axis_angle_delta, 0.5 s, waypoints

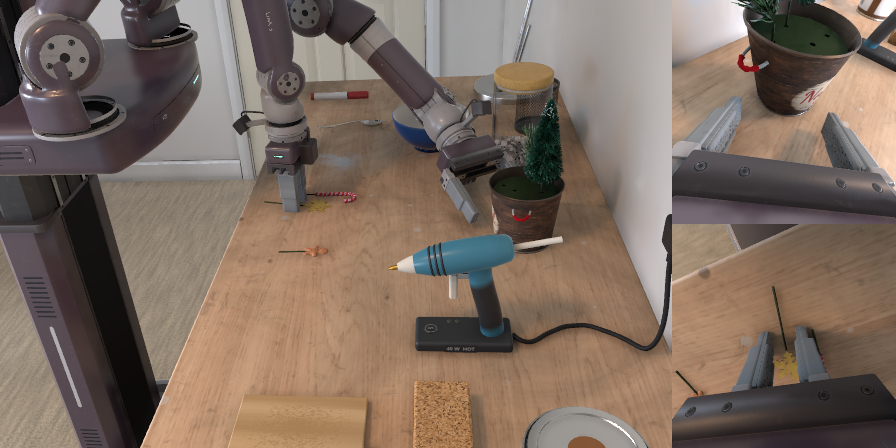R 323 -23 12, -1 0 -100, 16 99 0, 28. L 668 -73 28, 45 -77 -45, -86 -51 0, 94. Camera 559 -1079 614, -13 84 -52, 99 11 -8

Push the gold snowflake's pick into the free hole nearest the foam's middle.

right position: 0.0 0.0 0.2; rotation: -0.98 -0.18 -0.01 0.5; gripper: 0.0
left position: 0.1 -0.1 0.0; rotation: -0.02 0.67 -0.74 0.5
